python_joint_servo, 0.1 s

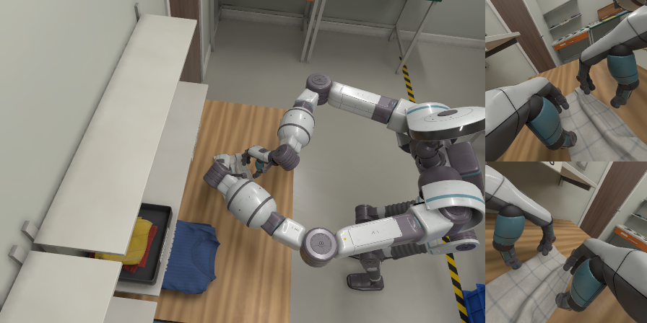R joints 119 28 -87 105 44 -109 125, 797 -54 855, 19 4 -98, 61 -79 9, 56, tips 21 20 153, 30 96 155, 5 97 154. L joints 118 24 -81 61 117 -66 -44, 898 -6 856, -14 -13 -98, -24 97 -9, 56, tips 21 -20 153, 30 -96 155, 6 -96 155. Torso joints 294. Base. Camera 828 881 2194, 1 -59 -81, -99 -10 7
right.servo_j([2.077, 0.493, -1.522, 1.837, 0.774, -1.907, 2.176])
right.gripper.move(0.056)
right.move_thumb(0.021, 0.020, 0.153)
right.move_index(0.030, 0.096, 0.155)
right.move_middle(0.005, 0.097, 0.154)
left.servo_j([2.063, 0.414, -1.411, 1.060, 2.038, -1.159, -0.771])
left.gripper.move(0.056)
left.move_thumb(0.021, -0.020, 0.153)
left.move_index(0.030, -0.096, 0.155)
left.move_middle(0.006, -0.096, 0.155)
torso.move(0.294)
base.move(0.000, 0.000, 0.000)

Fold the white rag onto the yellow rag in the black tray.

right.servo_j([2.099, 0.462, -1.573, 1.793, 0.817, -1.901, 2.263])
right.move_index(0.030, 0.095, 0.155)
left.servo_j([2.059, 0.362, -1.414, 0.971, 2.048, -1.225, -0.860])
